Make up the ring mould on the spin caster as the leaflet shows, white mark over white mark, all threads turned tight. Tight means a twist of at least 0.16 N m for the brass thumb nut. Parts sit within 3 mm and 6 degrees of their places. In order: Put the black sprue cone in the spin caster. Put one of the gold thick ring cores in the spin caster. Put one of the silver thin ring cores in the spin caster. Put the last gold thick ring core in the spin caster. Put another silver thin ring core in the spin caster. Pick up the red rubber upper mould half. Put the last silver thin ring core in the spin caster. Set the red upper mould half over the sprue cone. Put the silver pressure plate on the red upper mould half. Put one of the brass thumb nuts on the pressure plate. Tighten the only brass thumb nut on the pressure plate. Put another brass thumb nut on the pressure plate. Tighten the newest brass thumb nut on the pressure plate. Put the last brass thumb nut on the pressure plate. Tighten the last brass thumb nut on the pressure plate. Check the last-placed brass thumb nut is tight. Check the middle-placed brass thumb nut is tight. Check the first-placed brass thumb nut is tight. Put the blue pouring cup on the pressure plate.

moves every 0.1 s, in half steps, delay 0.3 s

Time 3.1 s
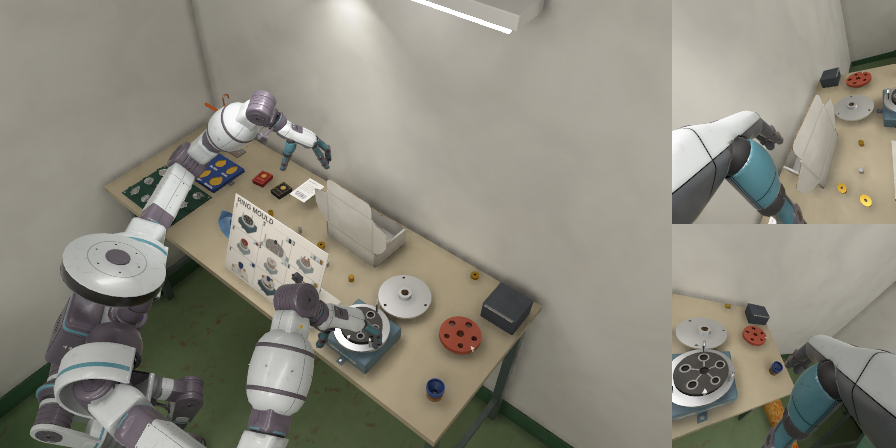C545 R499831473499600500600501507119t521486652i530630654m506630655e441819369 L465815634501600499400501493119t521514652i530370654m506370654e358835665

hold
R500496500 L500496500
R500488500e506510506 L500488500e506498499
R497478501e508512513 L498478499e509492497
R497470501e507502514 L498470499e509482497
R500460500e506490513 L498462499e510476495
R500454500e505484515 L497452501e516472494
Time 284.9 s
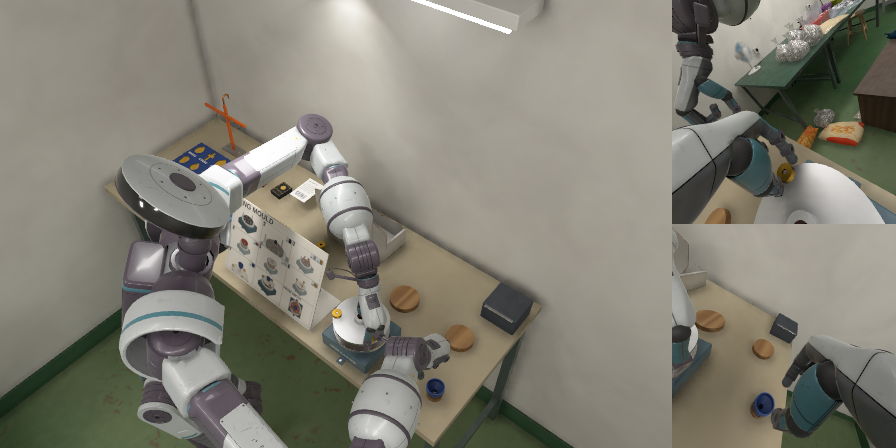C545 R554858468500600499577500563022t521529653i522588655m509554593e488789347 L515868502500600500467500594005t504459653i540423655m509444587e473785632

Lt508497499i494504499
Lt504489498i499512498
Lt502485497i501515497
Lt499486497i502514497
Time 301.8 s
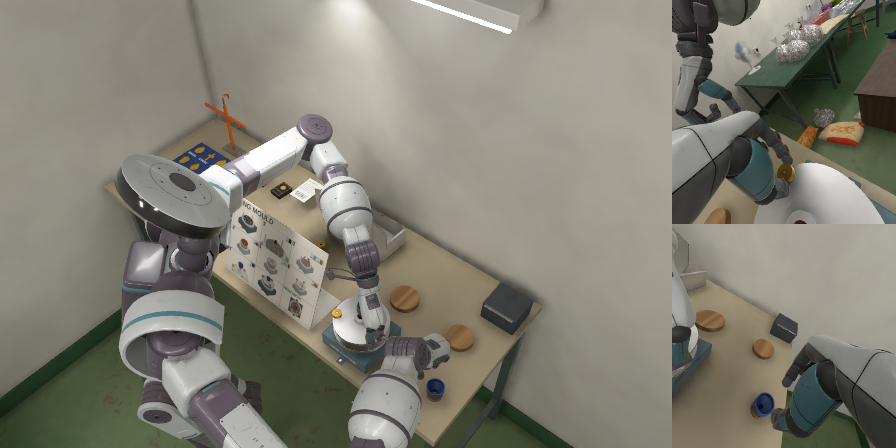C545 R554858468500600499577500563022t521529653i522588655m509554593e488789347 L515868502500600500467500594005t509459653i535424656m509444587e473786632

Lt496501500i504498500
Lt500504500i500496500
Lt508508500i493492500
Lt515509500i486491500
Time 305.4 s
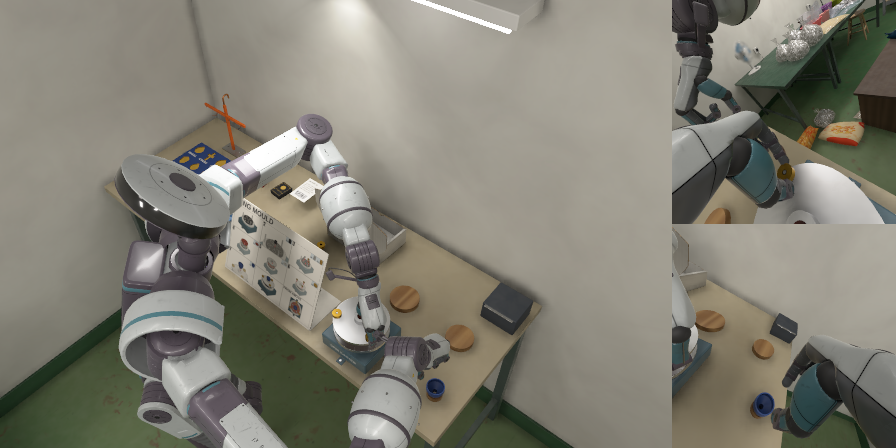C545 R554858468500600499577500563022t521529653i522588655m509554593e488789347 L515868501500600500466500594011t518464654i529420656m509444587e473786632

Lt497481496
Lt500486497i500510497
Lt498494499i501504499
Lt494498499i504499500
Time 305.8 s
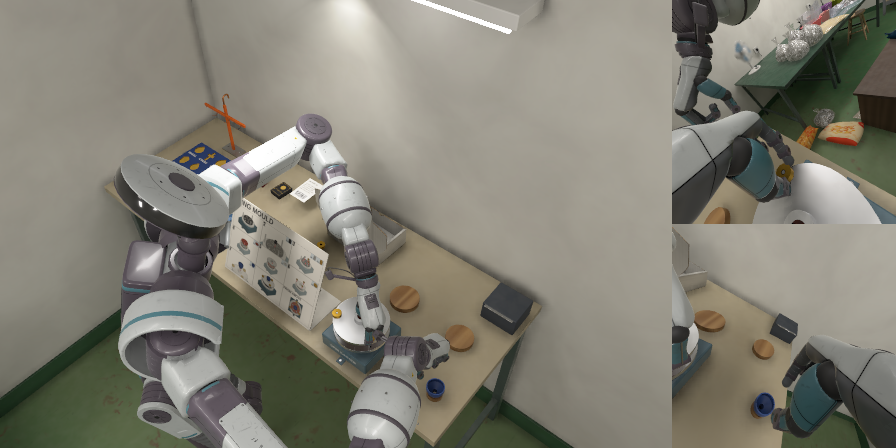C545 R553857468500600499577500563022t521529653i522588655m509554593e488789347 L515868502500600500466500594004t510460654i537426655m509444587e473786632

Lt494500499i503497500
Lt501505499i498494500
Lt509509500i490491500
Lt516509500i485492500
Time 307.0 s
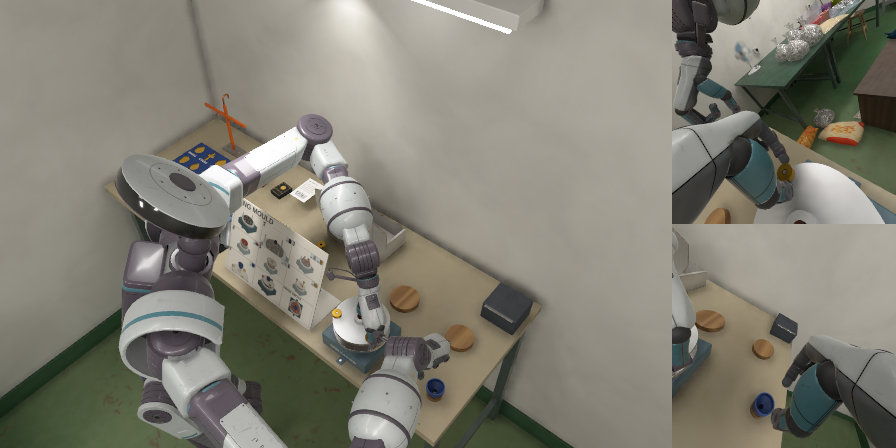C545 R554858468500600499577500563022t521529653i522588655m509554593e488789347 L515868501500600500467500594016t520467653i525416655m508446592e473786632

Lt500504500
hold
hold
hold
L500492500
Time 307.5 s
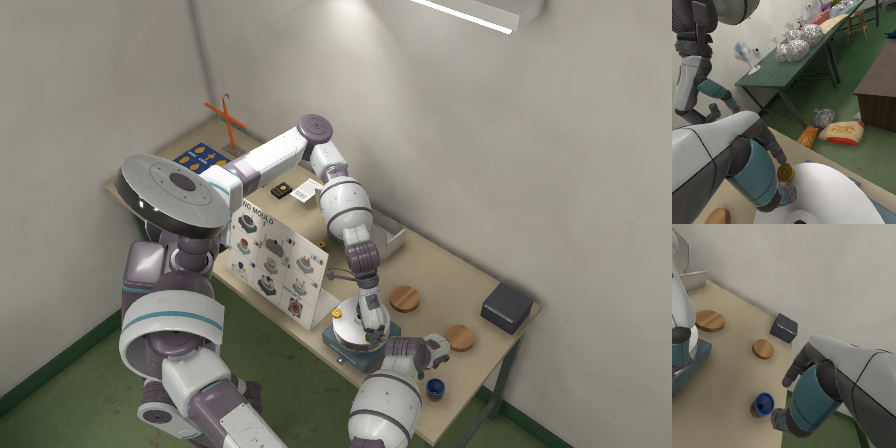C545 R554858468500600499577500563022t521529653i522588655m509554593e488789347 L515868501500600500467500594022t521472653i522413654m508445593e473786632

L501474503
L497462521500498500500t500502500i499497500
L490464554500496500500
L485472583500494500500i500498500
L481480599500494500500e405474561
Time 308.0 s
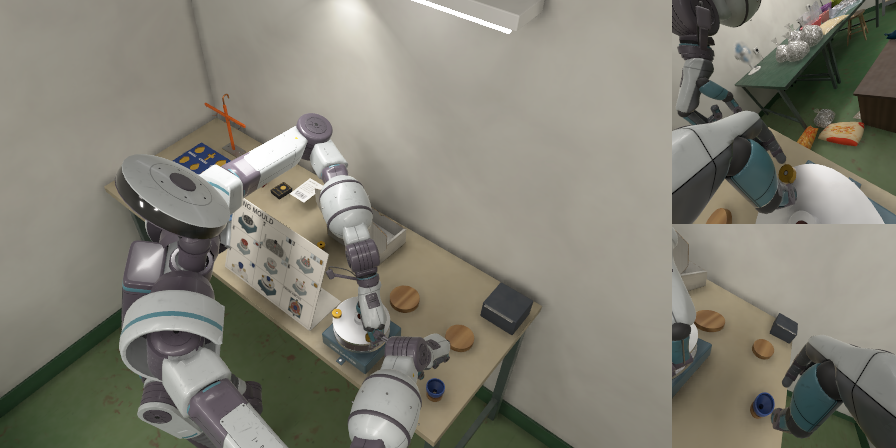C545 R554858468500600500577500563022t521529653i522588655m509554593e488789347 L515864502500600500467500594023t521472653i522413654m508445593e471783634

L479486606500492500500e396474558
L480488604500492500500
L480492604502492501500
L478498605502492501500
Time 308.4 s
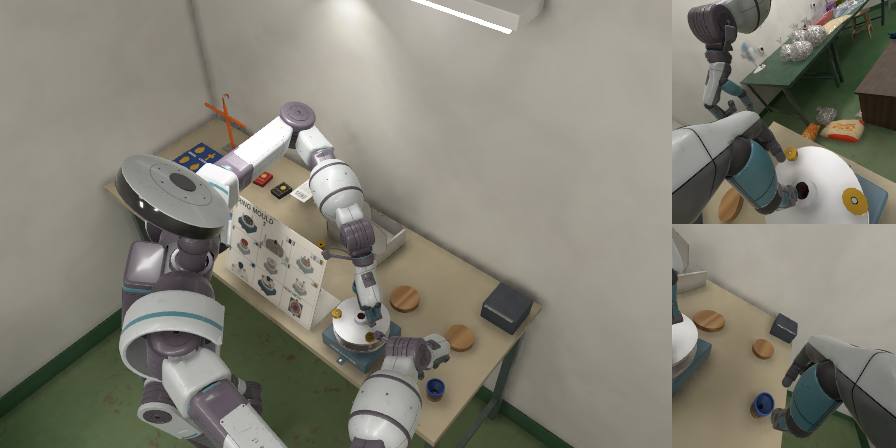C545 R554858468500600500577500563022t521529653i522588655m509554593e488789347 L512859520501600500462501593025t521474653i522410654m508445593e451778646

L476500604503492499500
L473508604504490498500
L471516603504488498500
L467524599502488497500
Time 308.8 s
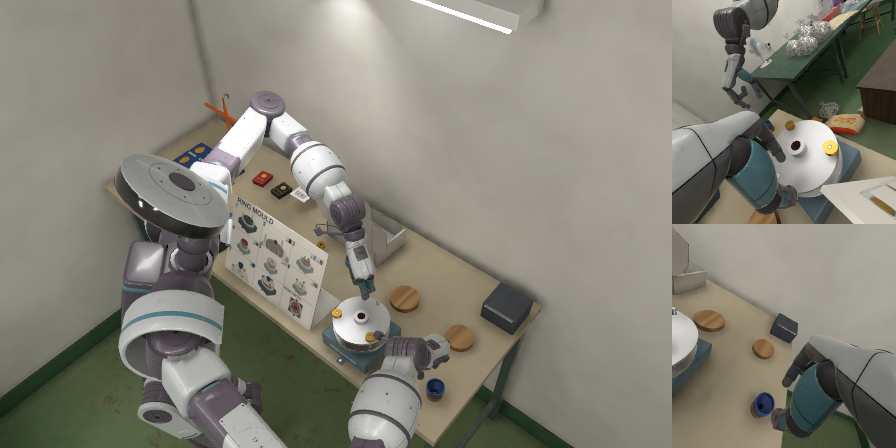C545 R554858468500600500577500563022t521529653i522588655m509554593e488789347 L508857543502600500457501590025t521474653i522410654m508445593e426776655

L465530595502486497500
L461536593505486496500
L459538592505486496500
Re502500501 L456538590505486496500e407494493
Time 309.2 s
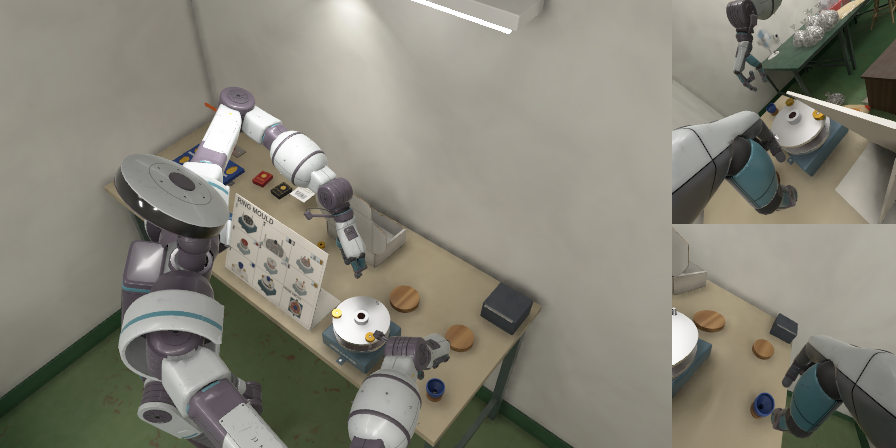C545 R554858468500600500577500563022t521529653i522588655m509554593e488789347 L501861565505600502449501586025t521474653i522410654m508445593e402775659

L456538590505484496500
L455538587505484496500
L451538587505484496500
L451538587505484496500e425488483
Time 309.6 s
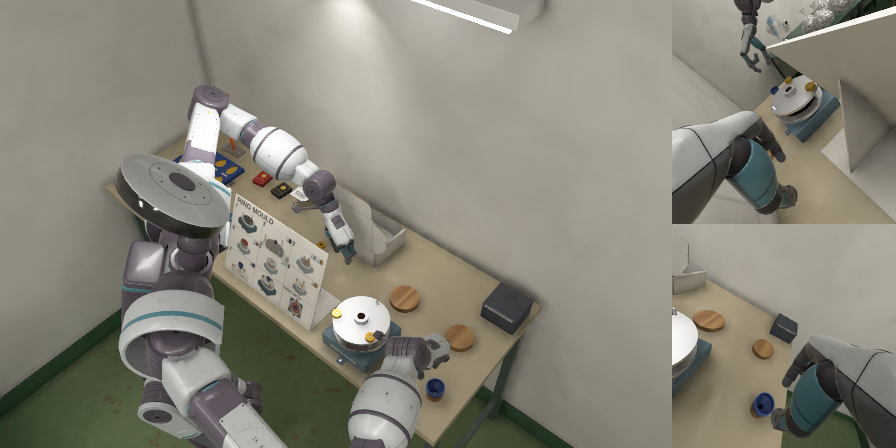C545 R554858468500600500577500563022t521529653i522588655m509554593e488789347 L493870585508600505440501580025t521474653i522410654m508445593e381773657

L452540585506484497500e432494482
L456540578504486498500
L462542568504488498500
L469544554504490498500
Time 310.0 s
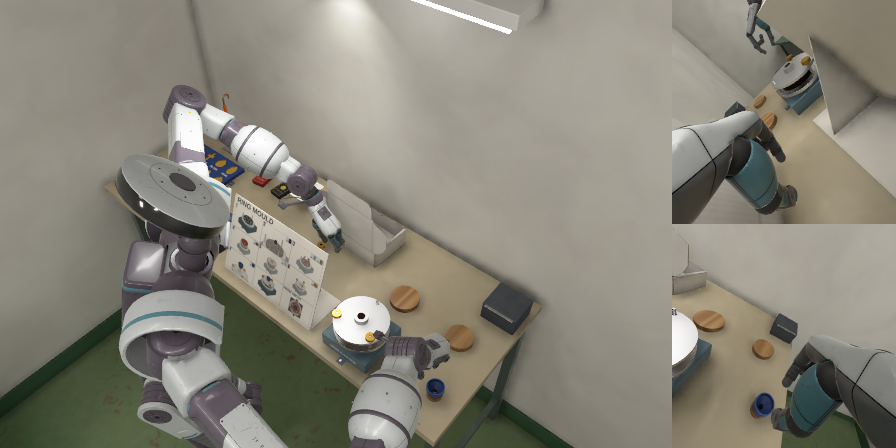C545 R554858468500600500577500563022t521529653i522588655m509554593e488789347 L482878604510599509431500572025t521474653i522410654m508445593e365770654

L482538536503492499500
L490532517
L497524505
L499512502
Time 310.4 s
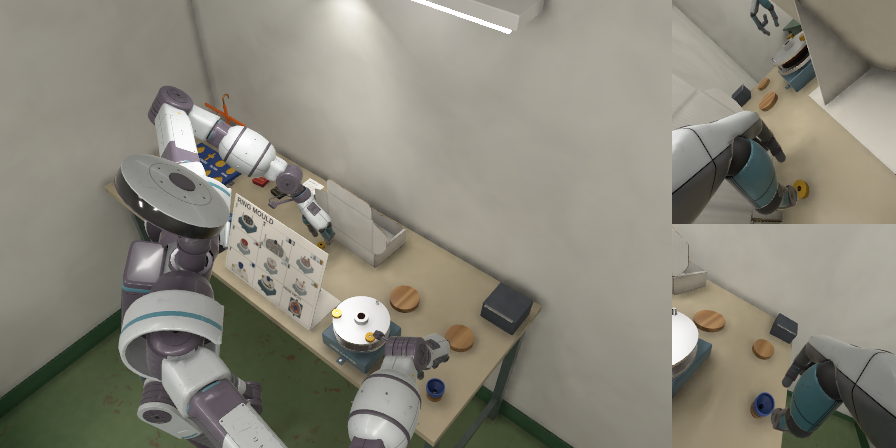C545 R554858468500600500577500563022t521529653i522588655m509554593e488789347 L475888619511599512424500565026t521474653i522410654m508445593e360769652

hold
L500500500
hold
L502506501501500498500
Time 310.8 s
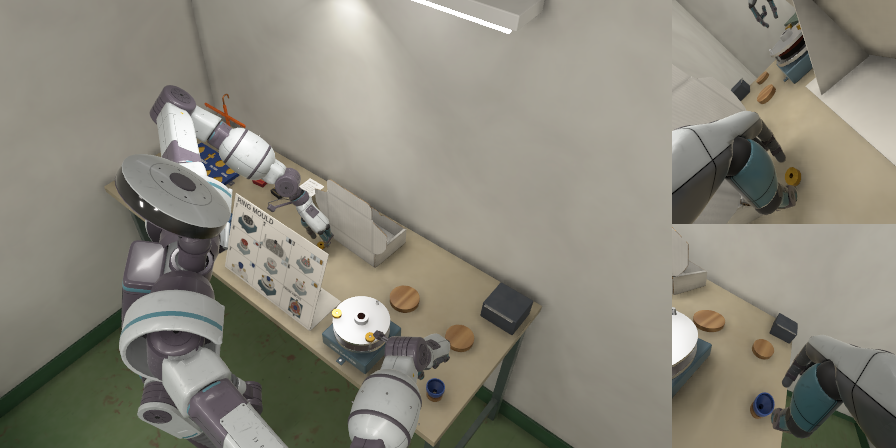C545 R554858468500600499577500563022t521529653i522588655m509554593e488789347 L474891619511599512424500565026t521474653i522410654m508445593e362769653

L504520500
L504528500503500499500
L502528501e518508505
L500520500e510506503
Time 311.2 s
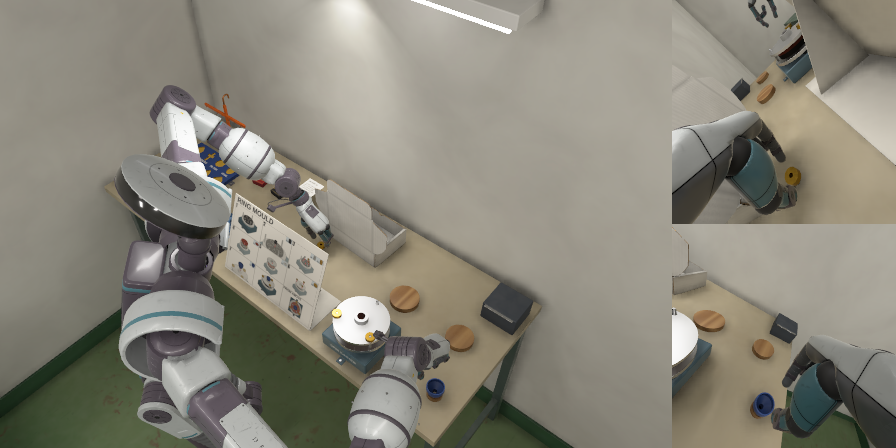C545 R554857468500600499577500563022t521529653i522588655m509554593e488789347 L475892619511598513424500565026t521474653i522410654m508445593e364769653

L500510500e506506501
hold
hold
Lt501496500i500502501
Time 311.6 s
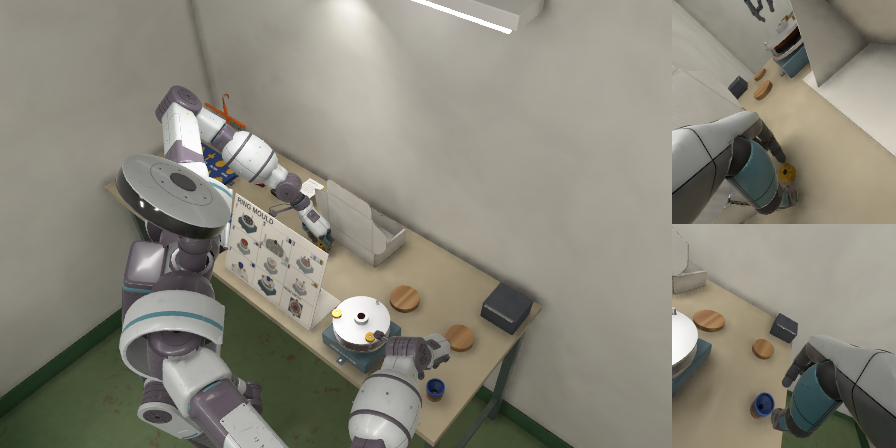C545 R554858468500600499577500563022t521529653i522588655m509554593e488789347 L475897619512598514424500565025t521474653i522411654m508445593e367771654

Lt500494500i500504501
Lt500494500i500505500
Lt500495500i501507500
Lt500496500i501508500
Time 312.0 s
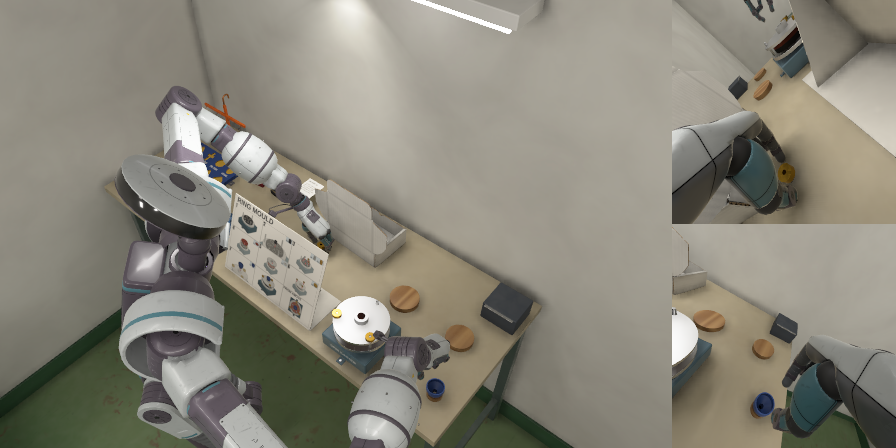C545 R554858468500600500577500563022t521529653i522588655m509554593e488789347 L475897619512598514424500565023t521472653i522411655m508446593e366771654

Lt500496500
Lt500496500i501509499
Lt500495500i501509499
Lt500499500i501504499
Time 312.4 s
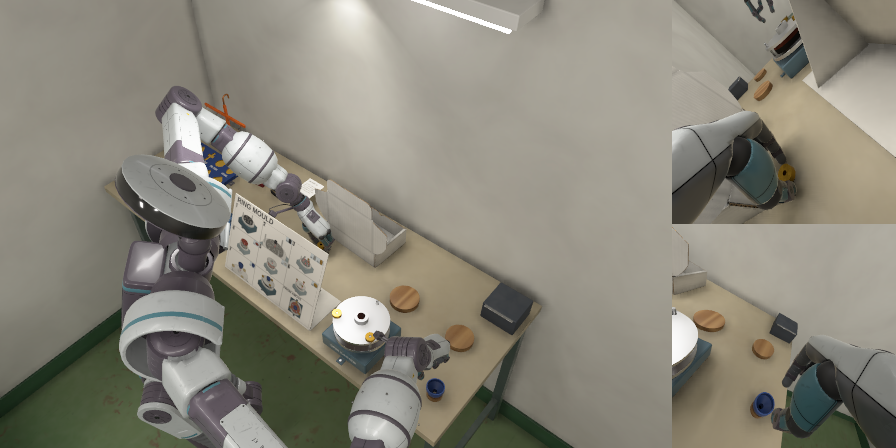C545 R554858468500600500577500563022t521529653i522588655m509554593e488789347 L475897619512598514424500565014t521465653i522416656m508446593e366771654

Lt500494498i501508498m500500499
Lt501488496i502514496m500501496
Lt502484495i503518495
Lm500500496
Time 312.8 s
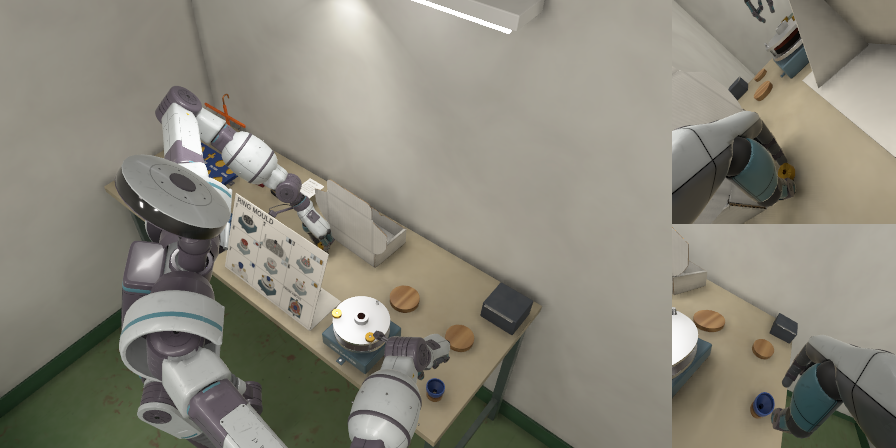C545 R554858468500600500577500563022t521529653i522588655m509554593e488789347 L475897619512598514424500565011t521463654i523419655m508445593e366771654

Lt501486496m500500496
Lm500500496
Lm500500496
hold
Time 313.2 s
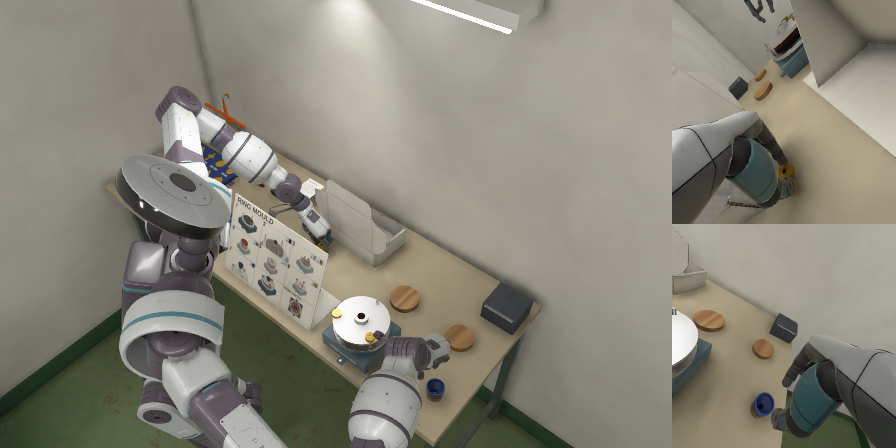C545 R554858468500600500577500563022t521529653i522588655m509554593e488789347 L475897619512598514424500565009t522462653i523419655m508446587e366771654

Lm500500496
hold
Lm500499497
hold
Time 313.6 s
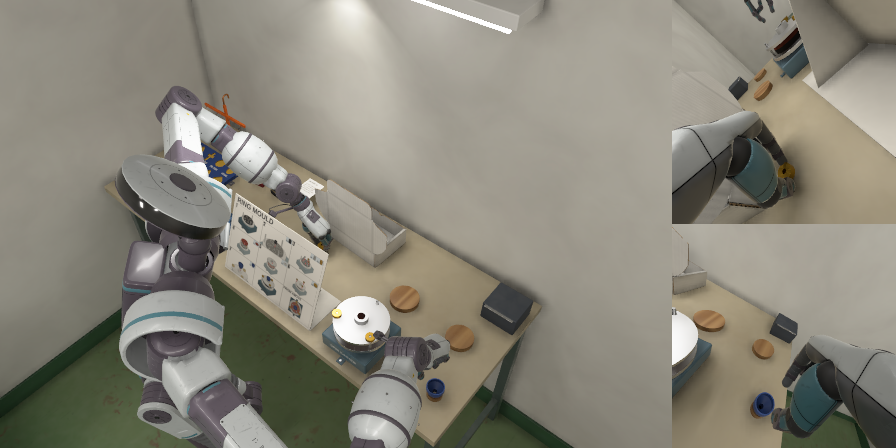C545 R554858468500600500577500563022t521529653i522588655m509554593e488789347 L475897619512598514424500565009t521462653i523419655m508446583e366771654

L499496502m500499498
L500478500
L507458488500506500500t501488497i502515496
L515442465500512500500t501493498i501510497
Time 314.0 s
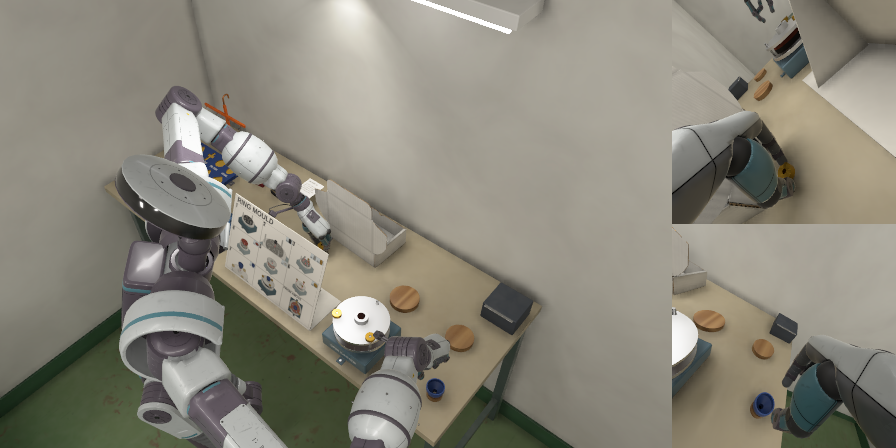C545 R554858468500600499577500563022t521529653i522588655m509554593e488789347 L475897619512598514424500565009t521462653i523420655m509445579e366771654

L525438443499518502500i501509498
L534442427499524502500t501491498i501510498e524508507
L538448420499528502500t501489497i501511497e535512511
L539452419500528500500t501487497i502513496e546514512
